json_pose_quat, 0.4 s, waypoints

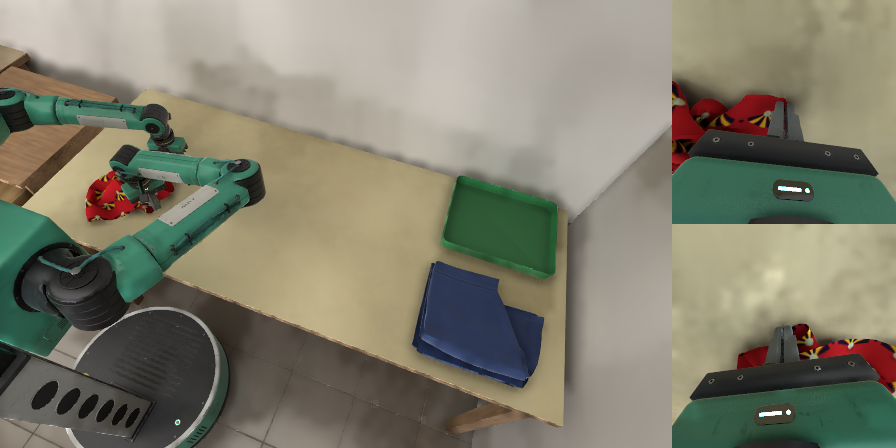R 448 21 13, 0 0 -100, -85 52 0, 2. L 622 55 13, 0 0 -100, 26 -97 0, 3. Base. Camera -29 -741 1006, 53 16 -84, 34 -94 4
{"right": {"position": [0.448, 0.021, 0.013], "rotation": [0.002, 0.488, -0.873, -0.001], "gripper": 0.002}, "left": {"position": [0.622, 0.055, 0.013], "rotation": [0.000, -0.991, -0.130, -0.002], "gripper": 0.003}, "base": [0.000, 0.000, 0.000]}

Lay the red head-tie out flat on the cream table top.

{"right": {"position": [0.448, 0.019, 0.014], "rotation": [0.002, 0.490, -0.872, -0.001], "gripper": 0.000}, "left": {"position": [0.622, 0.057, 0.013], "rotation": [0.004, -0.991, -0.137, -0.003], "gripper": 0.000}}
